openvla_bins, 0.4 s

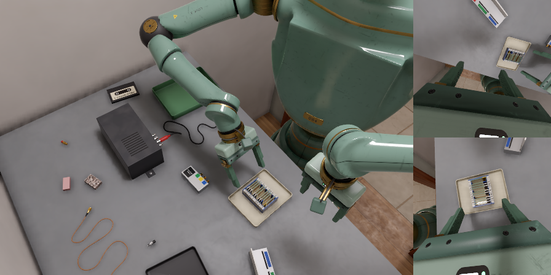R 116 97 998, 37 82 44, -76 54 -37, 86. L 251 141 790, 2 57 82, -66 -61 44, 80. Base. Camera 947, 0 -57 -82

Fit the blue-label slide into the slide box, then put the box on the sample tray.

123 100 97 129 127 127 231 128 128 128 128 128 128 185 128 128 128
